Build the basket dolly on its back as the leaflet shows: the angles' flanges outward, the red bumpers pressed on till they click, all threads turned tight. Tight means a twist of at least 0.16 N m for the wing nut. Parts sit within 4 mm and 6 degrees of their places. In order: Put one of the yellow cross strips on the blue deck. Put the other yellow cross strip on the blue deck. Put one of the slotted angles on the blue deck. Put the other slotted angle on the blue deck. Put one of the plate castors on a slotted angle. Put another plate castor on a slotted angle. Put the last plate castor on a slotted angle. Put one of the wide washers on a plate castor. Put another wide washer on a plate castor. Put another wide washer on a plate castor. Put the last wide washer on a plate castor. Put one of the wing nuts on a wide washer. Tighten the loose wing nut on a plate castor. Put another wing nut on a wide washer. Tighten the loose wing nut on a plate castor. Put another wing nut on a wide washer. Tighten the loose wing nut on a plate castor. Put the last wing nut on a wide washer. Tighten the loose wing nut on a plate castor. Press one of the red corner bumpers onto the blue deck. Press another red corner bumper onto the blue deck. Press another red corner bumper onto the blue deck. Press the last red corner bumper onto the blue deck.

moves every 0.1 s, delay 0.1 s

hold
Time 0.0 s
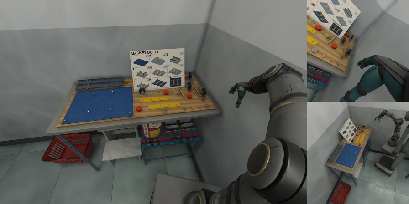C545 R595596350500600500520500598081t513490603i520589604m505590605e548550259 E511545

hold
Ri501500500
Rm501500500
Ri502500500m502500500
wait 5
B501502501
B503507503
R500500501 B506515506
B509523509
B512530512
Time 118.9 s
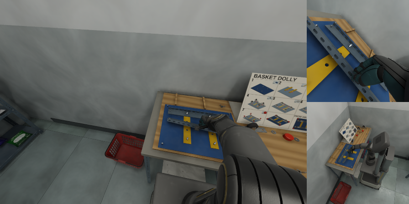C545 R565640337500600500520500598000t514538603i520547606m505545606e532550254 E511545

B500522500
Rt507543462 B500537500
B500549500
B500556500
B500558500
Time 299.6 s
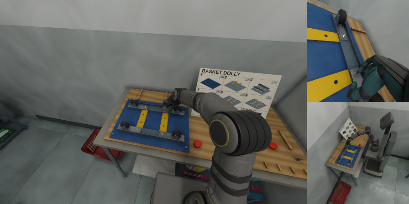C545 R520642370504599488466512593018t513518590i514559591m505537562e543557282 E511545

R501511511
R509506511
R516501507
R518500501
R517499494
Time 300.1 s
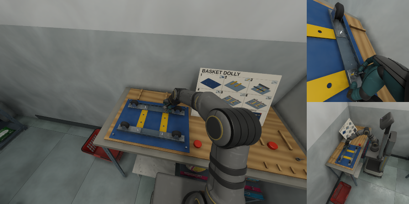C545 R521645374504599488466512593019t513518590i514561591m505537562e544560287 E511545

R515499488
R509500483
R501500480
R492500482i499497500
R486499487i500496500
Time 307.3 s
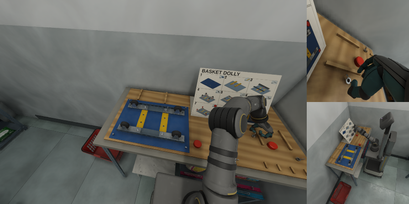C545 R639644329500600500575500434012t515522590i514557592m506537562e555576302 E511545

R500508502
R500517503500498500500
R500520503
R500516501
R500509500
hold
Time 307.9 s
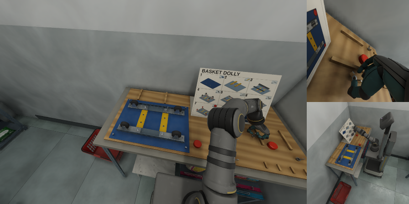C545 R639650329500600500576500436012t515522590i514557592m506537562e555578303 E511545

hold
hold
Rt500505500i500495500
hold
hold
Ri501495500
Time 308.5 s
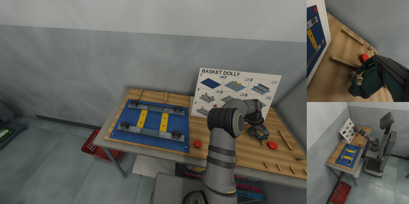C545 R639651329500600500576499436007t515526590i515553592m506537562e555578303 E511545

R500502501t500501500
Rt500502500i501495500
Rt500502500i501495500
Rt500503500i500495500
Rt500503500i500495500
Rt500503500i501495500
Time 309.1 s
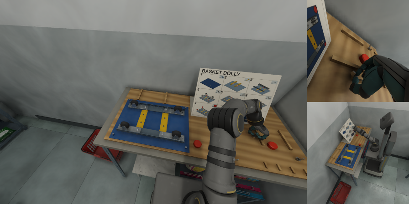C545 R639651329500600500576499436000t515529590i516547592m506537562e555578303 E511545

Rt500503500
Rt500504500
Rt500504500i500498500
Rt500504500
Rt500500499i500499499
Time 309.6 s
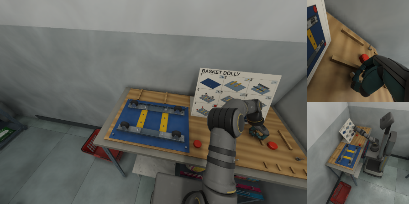C545 R639651329500600500576500436000t515533591i516544592m506537562e555578303 E511545

Rt500503498i500496498m500500498
Rt501504497i501495497m500500497
hold
Rt500502499i500499499m499500500
Rt500499501i499503501m500500502
Rt500493501i499508501
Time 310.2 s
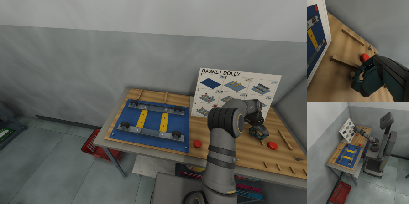C545 R639651329500600500576500436000t515534590i517542591m505537560e555578303 E511545

Rt500488502i498513501
Rt499487500i498513500m500500501
Rt499488500i498512501
Rt500491500i499510501
Rt500499500i499507501
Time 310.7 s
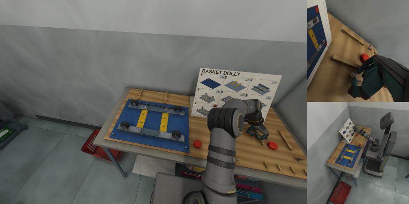C545 R639651330500600500577500436012t514521590i515555590m506537562e555578303 E511545

Rt500503500
hold
R501497499i499504502
R501490499i499503502
R501483499i499502502
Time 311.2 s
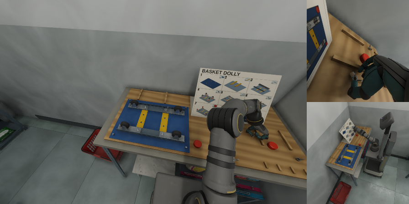C545 R639651330500600500576500436014t514521590i514559591m505537562e555578303 E511545

R501479500i500498500
R501483500i500496499
R501490500
hold
R500499500i500499500
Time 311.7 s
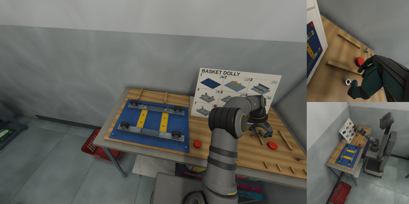C545 R639644329500600500576500436013t514522590i514558592m505537562e555575302 E511545

Ri500499500
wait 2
R499504501500497500500
R498508502500495500500
R498514502
R499517501
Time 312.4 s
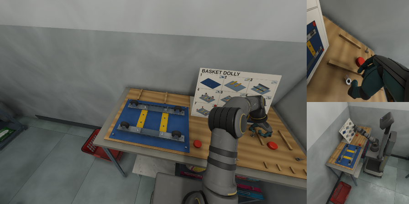C545 R638645330500600500578500438012t514522590i514557591m505537562e554575301 E511545

R500517500
R500513500
hold
R500503500
hold
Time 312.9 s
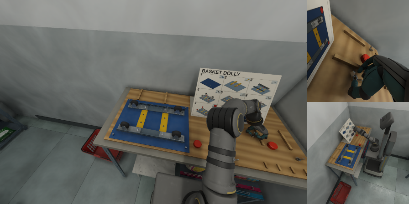C545 R638651330500600500579500439012t514522590i514557591m505537562e554577303 E511545

hold
Rt501504500i501496500
hold
hold
Rt500503500i500496500
Ri500496500
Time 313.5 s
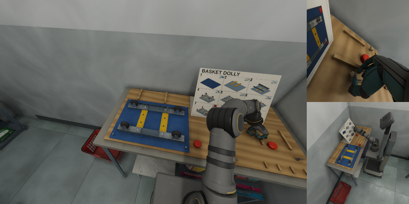C545 R638651330501600500579499439008t515525590i515555591m505537562e554577303 E511545

Rt500502500i500495500
Rt500502500
Rt500502500i501495500
Rt500502500i501495500
Rt500502500i501495500
Rt500502500i500495500
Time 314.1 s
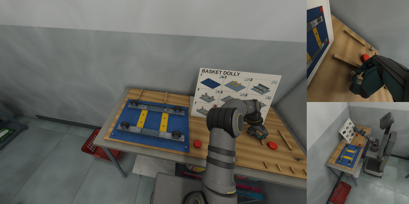C545 R638651330500600500579499439002t515529590i515550592m505537562e554577303 E511545

Ri500500499
Rt500503500i500500499
Rt500503501
Rt500503501
Rt500503501
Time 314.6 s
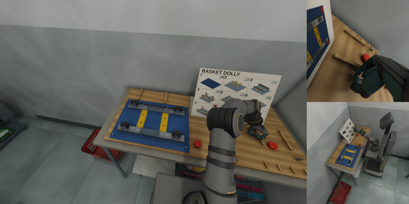C545 R638651330500600500579500439000t515532590i515550592m505537562e555577303 E511545

Rt500503501i500499500
Rt500503500
Rt500504500
Rt500499500
Rt500500499i500497498m500500499
Rt501501499i501496498m500500497
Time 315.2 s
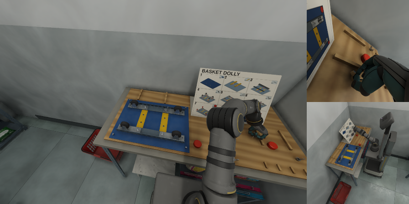C545 R638651330500600500579500439000t515535590i515549592m505537562e554577303 E511545

hold
Ri501496498m500500497
Rt500503499m500500497
hold
Rm500500497
Ri500497499
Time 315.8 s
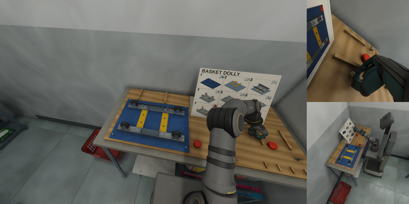C545 R638651330500600500579500439000t515536589i516547591m506537557e554577303 E511545

Rt500500499i500498499
Rt500495501i500503500m500500502
Rt500488502i499509501m500500504
Rt500486503i499510501
Rt499487503i498509501m500500505
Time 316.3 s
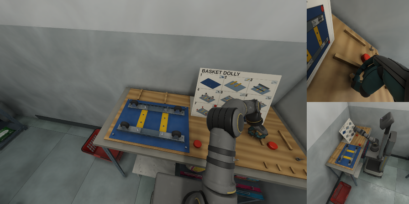C545 R638651330500600500579500439000t515533589i516549590m506537558e554577303 E511545

Rt499490501i498508501
Rt500492501i499507502
Rt500495500i499506501
Ri499505501
Rt500499500
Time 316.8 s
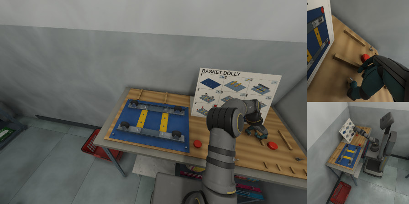C545 R638651330500600500579500439016t514519591i514557591m506537562e554577303 E511545

R501498500t500501500i499503502
R501490500
R501483499t500503500i499501501
R501479499t500503500i500498500
R500483500i500497499
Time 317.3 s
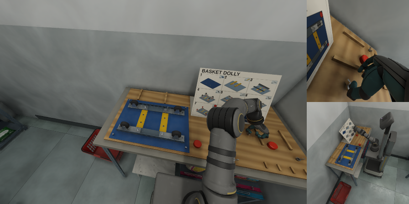C545 R638648330500600500579500439017t514519590i514560593m506537562e554576302 E511545

hold
R500497500i500498499
hold
hold
hold
R497502502500493500500
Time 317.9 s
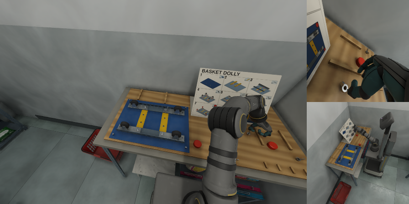C545 R638644330500600500579500439012t514522590i514557592m506537562e554574301 E511545

R494503505501485500500
R491504507501479500500
R490506507500477500500
R493510505500483500500
R496514503500490500500
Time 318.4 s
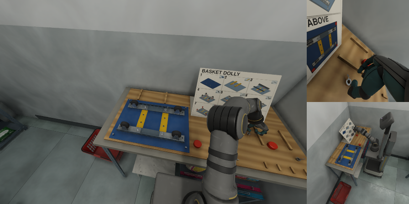C545 R635646332500600500592500461012t514522590i514557592m506537562e551570298 E511545

R499515502
R500514501
R500508500
hold
hold
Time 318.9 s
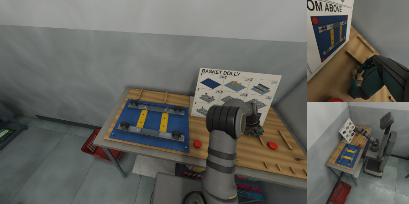C545 R634651333500600500594500466012t514522590i514557592m506537562e550571299 E511545

hold
R501500500t500502500i500497500
Rt501504500i501495500
hold
Rt500503500i500495500
Rt500502500i500495500
Rt500502500i501495500
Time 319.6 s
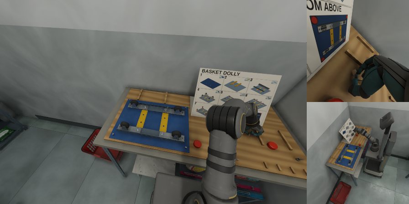C545 R634651333500600500594500466006t515525591i515552592m506537562e550571299 E511545

Rt500499500i500499500
Rt500501499i500498499m500500499
Rt500503498i500497498m500500497
hold
R500500500t500504499i501495498m500500497
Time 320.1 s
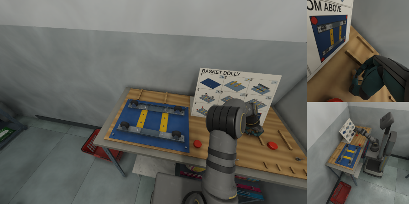C545 R634651333500600500594500466005t515526590i515549592m506537561e550571299 E511545

Rt500505499m500500497
Rt500505498i501494497
Rt501506498m500500497
hold
hold
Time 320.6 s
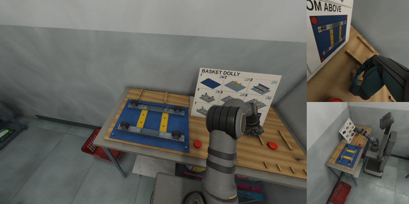C545 R634651333500600500594500466004t515526590i515549592m506537556e550571299 E511545

R500493500m500500498
R498485501500498500500
R489477504500487500500
R477473507500474500500m500501498
R461474512500465500500
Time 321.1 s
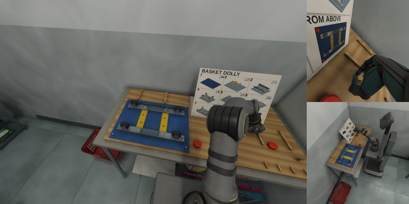C545 R632646334500600500597500474004t515526591i515549592m506537554e549568296 E511545

R450477516500461500500
R442482519499461501500
R440486520499462501500
R439488520499463501500
R439489520500464501500
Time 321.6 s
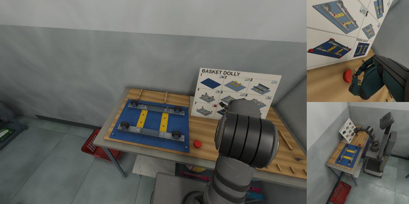C545 R609637341500600500595500532005t515526591i515549592m506538553e542555277 E511545

R439490520500464501500
R439491520500465501500
R439492520500465500500
R439492520500466500500
R439493520499466501500
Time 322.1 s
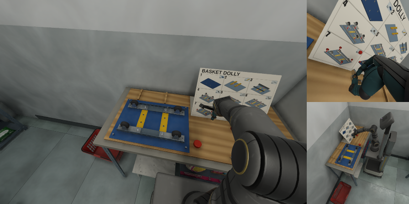C545 R581633351500600499563500578005t515526591i515549592m506538553e543550264 E511545

R439494520499466501500
R439494521499466501500
R438495521500466501500
R438496521500466501500
R438496520500466501500
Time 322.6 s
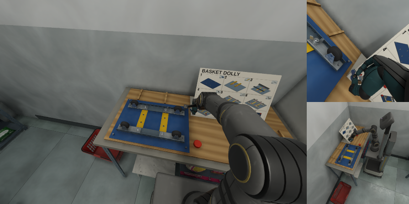C545 R553630360501600498515502599005t515526591i515549592m506538553e542550263 E511545

R439497520500466501500
R438497521499465501500
R438498521499465501500
R438499521500465501500
R438501521500464501500
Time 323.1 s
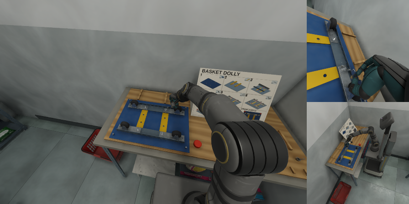C545 R525629369502600498462503592005t515526591i515549592m506538553e539553272 E511545

R439502521500463500500
R439505521500462500500
R440507520500461500500
R442512519499460501500e484544548
R448517517499460501500
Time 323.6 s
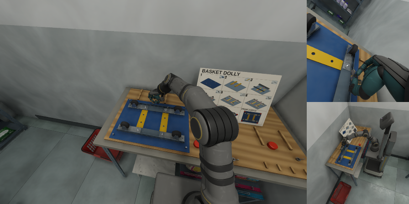C545 R497630378504600499417504555005t515526591i515549592m506538553e535563290 E511545

R464524512500468501500
R481526507501478500500
R494518503501489500500
hold
R500501500500499501500
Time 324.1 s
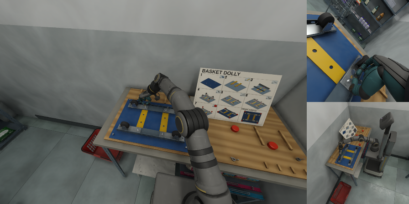C545 R485640382504600500402504519005t515526591i515549592m506538553e530581305 E511545

hold
R501499500
hold
hold
R502499500
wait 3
R502501501499500501500
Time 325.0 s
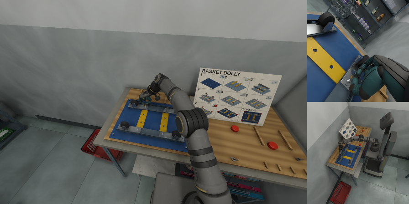C545 R485640382503600500402503519005t515526591i515549592m506538553e530582305 E511545

R502504502
R502507503498500502500
R501509502
R501508501499500502500
R501508500
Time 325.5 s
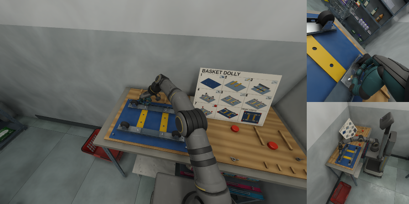C545 R485642383502600498402502519005t515526591i515549592m506538553e530584307 E511545

R501506500
R501504500500503500500
R501502500500522500500
R502500500500540500500
R503500499500536500500
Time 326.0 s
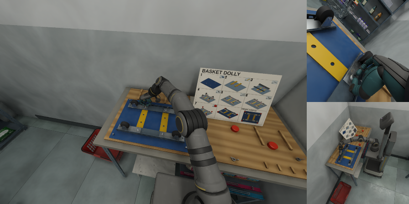C545 R485645383501600498404501526005t515526591i515549592m506538553e530583306 E511545

R502500499500520500500
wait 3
Rt500503499i500497499
Rt500499500i500499500
Ri500501500
Rt500498500i500502500
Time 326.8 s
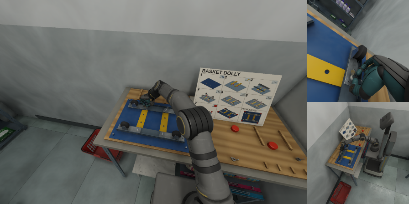C545 R485645383500600498417501556005t514526591i515549592m506538553e529574300 E511545

Rt500497500i500503500
Rt500496500i500504500
Rt499492500i498510500m500499504
Rt500494500i499509500m500498506
Rt500497500m500499507
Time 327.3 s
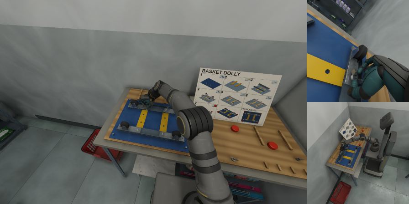C545 R485645383500600497417502556015t514519591i514557592m506537555e529574300 E511545

Rm500500505
R501499499500504499500m499500504
R501498497498512496500
R502496495497519494500
R501496494496523493500
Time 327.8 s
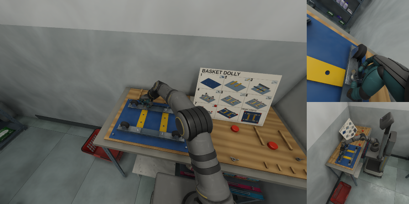C545 R485645383503600496422505562018t514518591i514561592m505536562e528573299 E511545

R506496496496520494500
R513498500
R519499501
R521499497
R516499490
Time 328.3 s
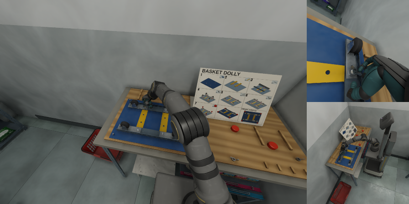C545 R490644381508599491437512577018t514518591i514561592m505536562e523571295 E511545

R511500484
R503500481i500497499
R494499482500500500500
R489495488i500496499
R490488499
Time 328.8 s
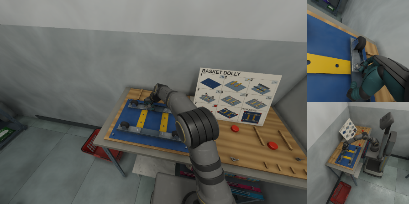C545 R492644375508599491438512577019t514518591i513562592m505536562e526566291 E511545

R490486506i501496499
R487490507i500498499
R486501507i500500499
R489511507i500502500
R495513509i500502501
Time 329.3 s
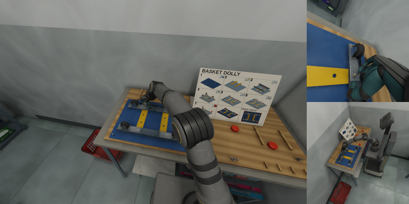C545 R486641377508599491437512577017t514518591i514559591m505536562e523567291 E511545

R502508512
R509503512
R515500510
R517499503e504498500
R519499496
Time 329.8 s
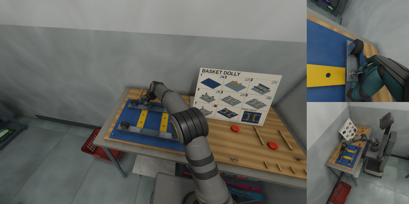C545 R488644382508599491437512577018t514518591i514561592m505536562e523571295 E511545

R517499489
R512500484i499498499
R503499481
R494499482i500496499
R490495488i500496499
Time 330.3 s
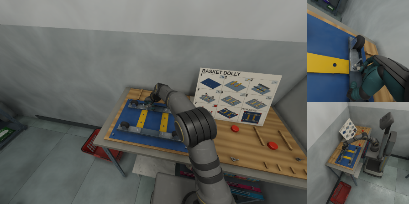C545 R493644376508599491437512577019t514518591i513563592m505536562e525567292 E511545

R491488498i500496499
R490486505i500496499
R487490507
R486500507i499500500
R489510506i500502500
